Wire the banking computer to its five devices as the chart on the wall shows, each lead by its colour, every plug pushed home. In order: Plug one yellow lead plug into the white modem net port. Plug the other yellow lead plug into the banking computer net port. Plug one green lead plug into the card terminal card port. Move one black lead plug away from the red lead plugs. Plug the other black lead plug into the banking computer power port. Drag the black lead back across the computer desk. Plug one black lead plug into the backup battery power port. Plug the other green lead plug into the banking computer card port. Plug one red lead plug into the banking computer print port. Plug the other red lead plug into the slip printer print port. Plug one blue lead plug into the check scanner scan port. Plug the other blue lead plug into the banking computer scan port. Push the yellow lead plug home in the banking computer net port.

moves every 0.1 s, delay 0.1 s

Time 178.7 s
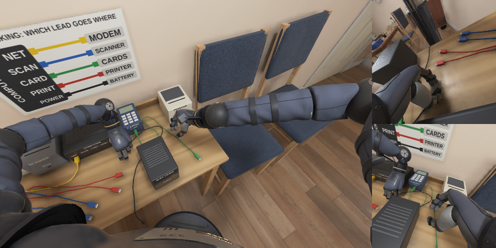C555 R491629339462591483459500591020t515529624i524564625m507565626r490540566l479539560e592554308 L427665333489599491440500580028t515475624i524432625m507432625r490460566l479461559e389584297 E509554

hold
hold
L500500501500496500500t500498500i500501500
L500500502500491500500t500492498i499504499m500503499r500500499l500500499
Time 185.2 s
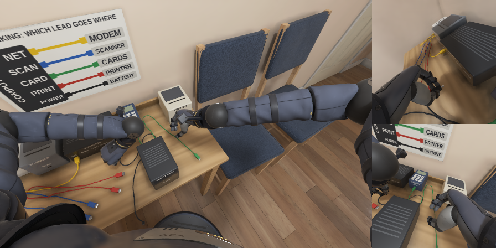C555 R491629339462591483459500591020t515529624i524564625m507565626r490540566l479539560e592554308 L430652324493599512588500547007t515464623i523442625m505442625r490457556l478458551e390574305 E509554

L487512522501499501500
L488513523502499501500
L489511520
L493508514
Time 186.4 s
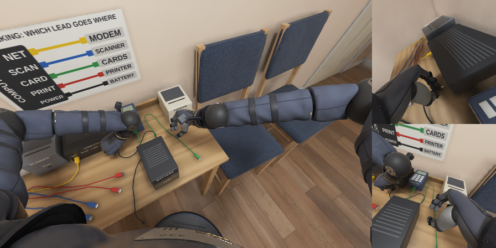C555 R491629339462591483459500591020t515529624i524564625m507565626r490540566l479539560e592554308 L422660337492599514587500549007t515465623i523443625m507442624r490457556l478458551e392575306 E509554

L497500506
L498500506500499500500
L498500507
L499499506501499500500
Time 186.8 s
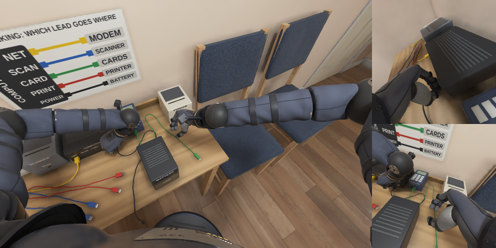C555 R491629339462591483459500591020t515529624i524564625m507565626r490540566l479539560e592554308 L421660340491599515587501549007t515465623i523443625m507442624r490457556l478458551e392575306 E509554

hold
L499500504
hold
Lt504473488i497516493
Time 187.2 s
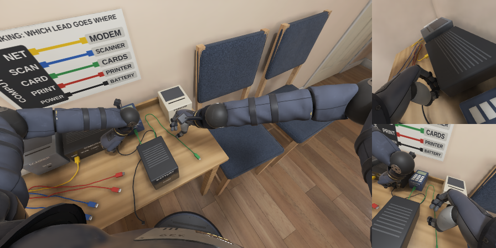C555 R491629339462591483459500591020t515529624i524564625m507565626r490540566l479539560e592554309 L420659341491599515587501550007t514465623i523443625m506442624r490457556l478458551e392575307 E509554

L499500506500499500500t505471487i497517493m499514493
L498500508t505471486i498517492
L497500510501499500500
L497501511
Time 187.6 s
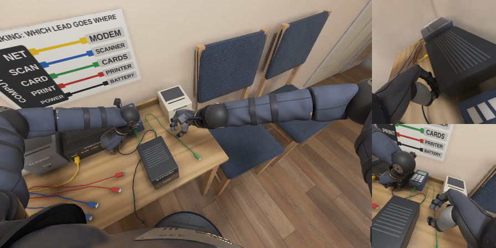C555 R491629339462591483459500591020t515529624i524564625m507565626r490540566l479539560e592554309 L420660342491599514586501551007t514464623i522443625m507442624r490457556l478458551e393575307 E509554

L498500511502499500500
hold
L499500508
Lt507471486i496517492m498515492
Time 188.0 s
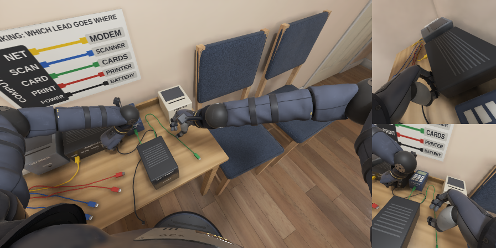C554 R491629339462591483459500591020t515529624i524564625m507565626r490540566l479539560e592555309 L419660343490599514585501552006t513464623i525443625m507442624r490457556l478458551e393575308 E509554

Lt505477491i496513495m498511495
L499500507t502492498i499504499m500504499
L499500506t500501500i500499500m501499500
L500501503t500502500i501498500m501498500
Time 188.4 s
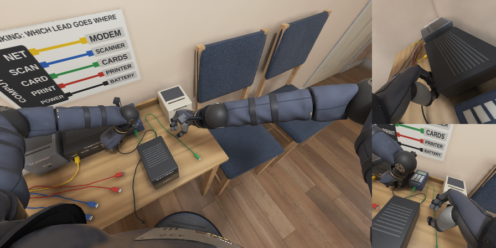C555 R491629339462591483459500591020t515529624i524564625m507565626r490540566l479539560e592554309 L419660343490599514585501552008t513465623i524442625m506441625r490457556l478458551e393575308 E509554

L500501501t500503500i501497500m501497500
L500501500t500503500i501497500m500497500
L500500499t500503500i501497500
hold
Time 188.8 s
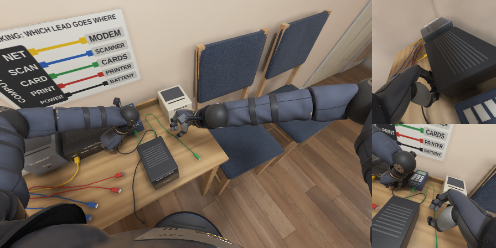C555 R491629339462591483459500591020t515529624i524564625m507565626r490540566l479539560e592554308 L420660343491598515585500552013t513468623i524440625m507438625r490457556l478458551e393575307 E509554

L499498499i501498500
L500494498i501498500
L502488496
L505482491
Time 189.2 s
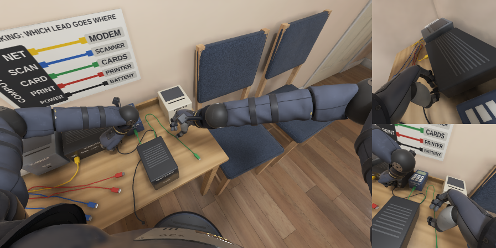C555 R491629339462591483459500591020t515529624i524564625m507565626r490540566l479539560e592554308 L420658342491598515585500552017t513469623i525438625m507437625r490457556l478458551e392574306 E509554

L509478484499502499500t501501500i499499500r500502504l501501503
L515482472499503499500r500501504l500501503
L520489461499504500500t502501501i499499501m499499500r500502507l501502506
L524496454499506500500r500500504l500501503e502499503
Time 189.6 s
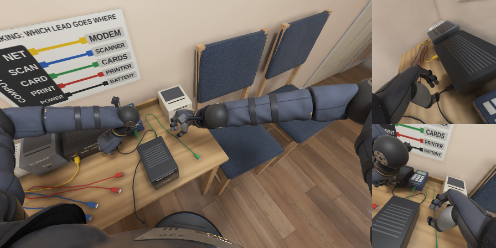C555 R491629339462591483459500591020t515529624i524564625m507565626r490540566l479539560e592554308 L425650332492599515587500549018t514470623i525436625m507437625r490458559l478460553e389572305 E509554

L527500450499506500500r500500503e511493514
L528500448499506500500i499500500r500500502l500500502e519494520
L528500448498506500500r500500502e524502520
L528504448498506499500r500500502e529511519
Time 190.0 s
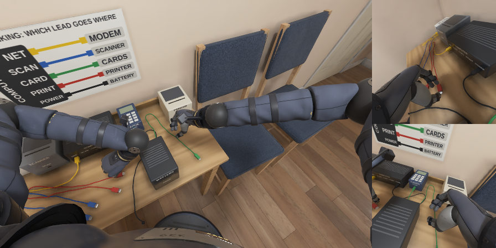C555 R491629339462591483459500591020t515529624i524564625m507565626r490540566l479539560e592554308 L437649310493599515592500540020t515471624i524436626m506436625r490459564l478461557e393570309 E509554

L527507449499506499500l501500502e533522515
L524510453499506500500r500501501e535528511
L521513460498505500500r500501501e539524511
L516511472499504500500e531516509
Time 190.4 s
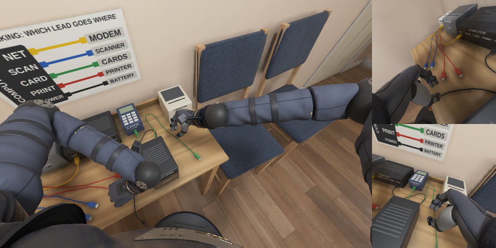C555 R491629339462591483459500591020t515529624i524564625m507565626r490540566l479539560e592554308 L447652291495599514595500533020t515471624i523436626m506436625r490459565l479461559e407579316 E509554

L510506483499502499500
L504503492
hold
L500500500500500500500
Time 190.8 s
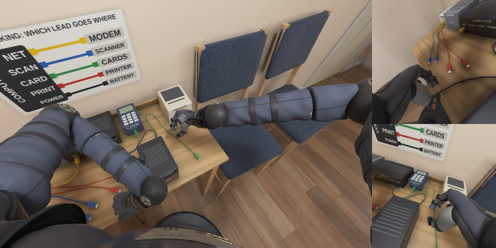C555 R491629339462591483459500591020t515529624i524564625m507565626r490540566l479539560e592554308 L452655282496599513596500529020t515471624i523436626m506436625r490460566l479461559e416584318 E509554

hold
L500501500i500501500
L499504501500501500500t500495499i500503499m500502500r500500499
L498509501500502500500t500498500i500502500r500500501
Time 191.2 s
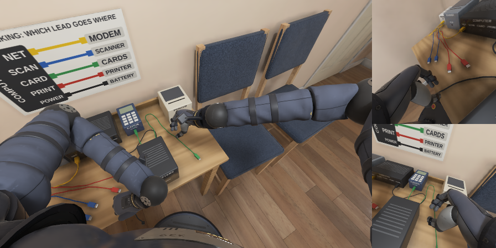C555 R491629339462591483459500591020t515529624i524564625m507565626r490540566l479539560e592554308 L452655282496599513596500529019t515471624i523436626m506436625r490460566l479461559e416585318 E509554

L498515502500503500500t500494498i500503499m500502499r500500499
L498518502500504500500t500501500i500499500m500499500r500500501
L499516501i500499500m500500501
L499513501500501500500t500503501m500500501
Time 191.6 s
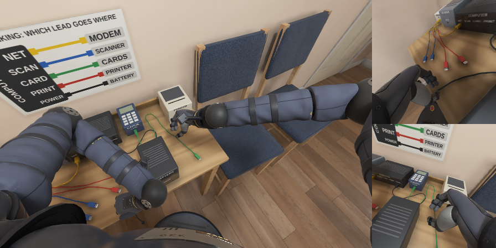C555 R491629339462591483459500591020t515529624i524564625m507565626r490540566l479539560e592554308 L451662283497599513597500524014t515467623i523438625m506437625r490460566l479461559e417586317 E509554

L499508501
L500504500
L500502500
Lr500500499
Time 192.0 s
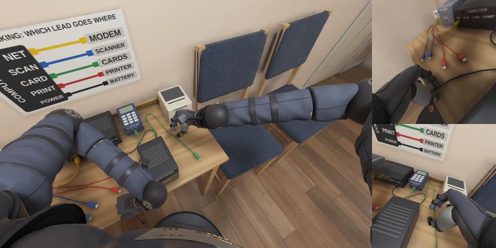C555 R491629339462591483459500591020t515529624i524564625m507565626r490540566l479539560e592554308 L451665283497599513597500524016t515469624i523438625m506437625r490460567l479461559e418588316 E509554

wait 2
Lt500496500i500504500m500505500
hold
Lt500496500i500504500m500505500
Lt500496500i500504500m500506500
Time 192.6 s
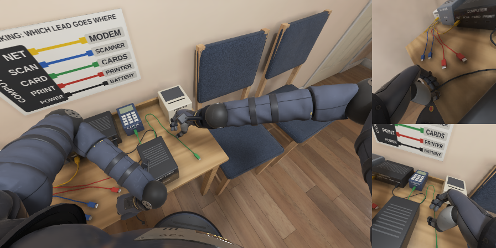C555 R491629339462591483459500591020t515529624i524564625m507565626r490540566l479539560e592554308 L451666283497599513597500524009t515466624i523441625m506442626r490460566l479461559e418588316 E509554

Lt500496500i500504500m500505500
Lt500496500i500505500m500506500
Lt500496500i500505500m500506499
Lt500495500i500505500m500506499
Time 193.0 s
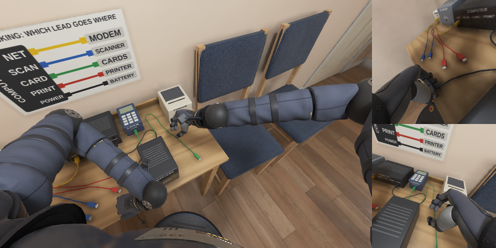C555 R491629339462591483459500591020t515529624i524564625m507565626r490540566l479539560e592554308 L451665283497599513597500524001t515463625i524445626m506447626r490460566l479461559e417588316 E509554

Lt500494499i500506499m500506499
Lt500497499i500506499
Lt501488497i499505498m499506497
Lt501480493i497508497m499509495r500500497l500500497
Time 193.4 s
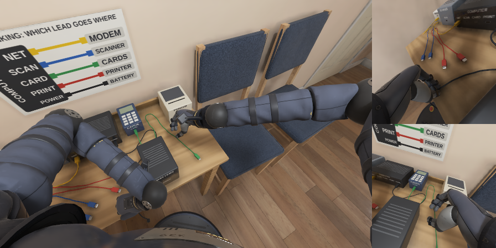C555 R491629339462591483459500591020t515529624i524564625m507565626r490540566l479539560e592554308 L451665283497599513597500524000t515464626i525449626m507450627r490460566l479461559e417588317 E509554

Lt502472489i496511495m498512492
Lr500500497
Lm497511494r500500497l501499498
Lt502478492i497511496m497510495l501499498
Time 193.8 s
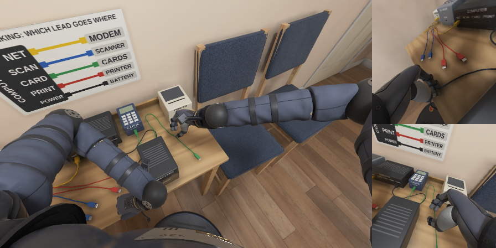C555 R491629339462591483459500591020t515529624i524564625m507565626r490540566l479539560e592554308 L451666283497599513597500524000t515462625i524448626m508451626r490460563l479461557e417588316 E509554

Lt501481493i497510496m498508495r500500497l501499498
Lr500500497l500500498
Lt501480493m498508496l500500498
L500499500t500486495i498507497m498505497r500499497l500500498
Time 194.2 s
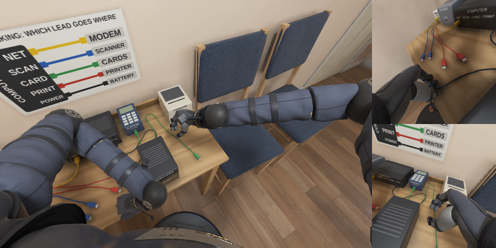C555 R491629339462591483459500591020t515529624i524564625m507565626r490540566l479539560e592554308 L451666283497599513597500524000t516462625i524448626m508451625r490460560l479460554e418588316 E509554

L500497500l500499498
L500493500m499506497
L500487501r499499499l500499499
L500480502500499500500
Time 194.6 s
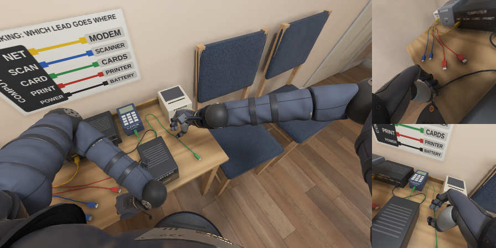C555 R491629339462591483459500591020t515529624i524564625m507565626r490540566l479539560e592554308 L451664283497599513597500524000t516462625i525448626m506451626r490459557l479459552e417587317 E509554

L499474502r500498499
L499470502500498500500
L499469504500497500500e497478509
L498470505500497500500t501484494i497509497m499507496e501472512
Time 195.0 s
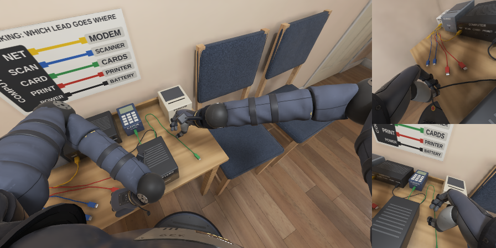C555 R491629339462591483459500591020t515529624i524564625m507565626r490540566l479539560e592554308 L451651284497599513596500527000t516462625i525448626m507451626r490457556l478458551e415582318 E509554

L496473509500497501500t500486496i498508498m499506497e496472509
L494477515500497501500
L492480520500497500500
L490482523500497500500
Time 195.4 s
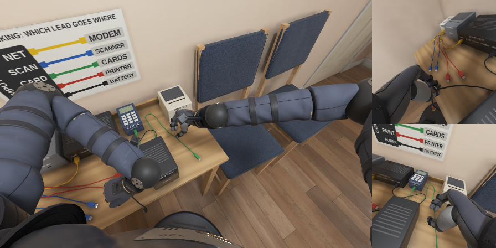C555 R491629339462591483459500591020t515529624i524564625m507565626r490540566l479539560e592554308 L449641289496599513595500530000t516462626i525449626m507451626r490457556l478458551e412570322 E509554

L489485524500497500500t500485495
L489488524500497500500
L490494523
L491504521500498500500
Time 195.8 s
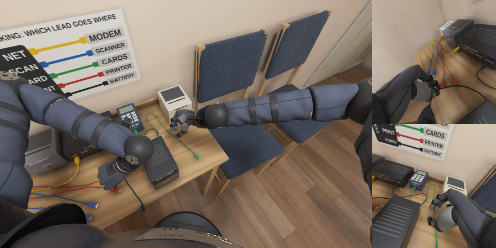C555 R491629339462591483459500591020t515529624i524564625m507565626r490540566l479539560e592554308 L444634299495599513594500535000t516462626i525449626m507451626r490457556l478458551e402560318 E509554

L491512519
L491517519501499501500
L492519518501499501500
L492519517500499500500
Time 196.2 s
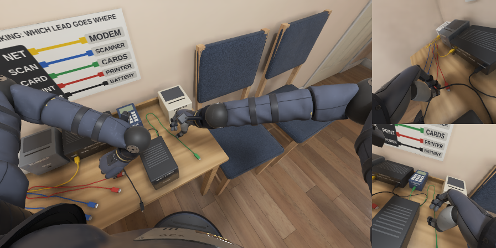C555 R491629339462591483459500591020t515529624i524564625m507565626r490540566l479539560e592554308 L440638308495599513593500537000t516462626i525449626m507451626r490457556l478458551e398559316 E509554

L492519517500499500500t501483494i497508497m499507496
L493518516t500484494
L493517516
L493517515t500485495i498507497m498506497
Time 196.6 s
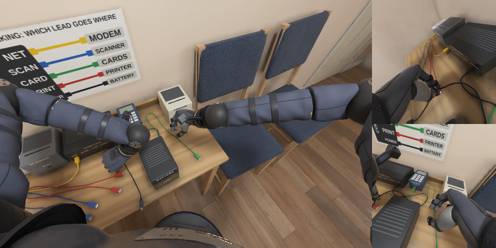C555 R491629339462591483459500591020t515529624i524564625m507565626r490540566l479539560e592554308 L436648316494599512592501538000t516462625i524448626m507451626r490457556l478458551e397561315 E509554

L493518513
L493517513m499506497
L494516513
L494516512
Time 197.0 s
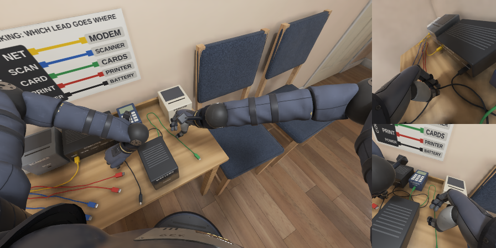C555 R491629339462591483459500591020t515529624i524564625m507565626r490540566l479539560e592554308 L433656323494599513592501538000t516461625i525448626m506451626r490457556l478458551e398564315 E509554

L495514510
L496509508
L498504504
hold
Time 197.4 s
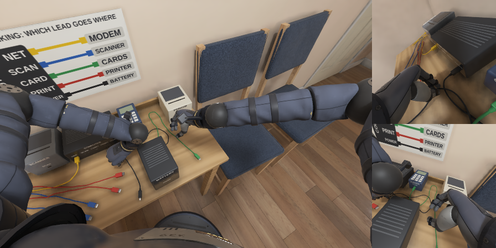C555 R491629339462591483459500591020t515529624i524564625m507565626r490540566l479539560e592554308 L431661327494599513592500538000t516461625i525448626m507451626r490457556l478458551e399566315 E509554

L500500500
L500500500500499500500
hold
hold
Lt500488496i498506498m499504497r499500501
